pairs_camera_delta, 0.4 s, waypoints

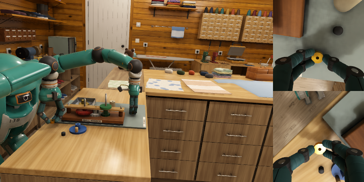R -363 122 840, -7 96 28, 65 -17 74, 14, tips 0 -16 145, 12 15 146, -12 16 146. L -21 102 1035, -6 96 29, -8 -29 95, 14, tips 0 16 145, 12 -15 147, -12 -15 146. Base. Camera 1298, 6 -96 -28

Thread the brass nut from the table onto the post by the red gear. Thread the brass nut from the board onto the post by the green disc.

R: position x=+19 y=-56 z=+27 rotation rx=+0.0 ry=-1.0 rz=-0.3 grip=-13 thumb thumb_x=+0 thumb_y=+11 thumb_z=-5 index index_x=+0 index_y=-9 index_z=-3 middle middle_x=+0 middle_y=-8 middle_z=-3 | L: position x=-4 y=-31 z=-19 grip=-14 thumb thumb_x=+0 thumb_y=-13 thumb_z=-5 index index_x=+0 index_y=+10 index_z=-4 middle middle_x=+0 middle_y=+9 middle_z=-3 | base forward=+0 left=+0 turn_left=+0.0
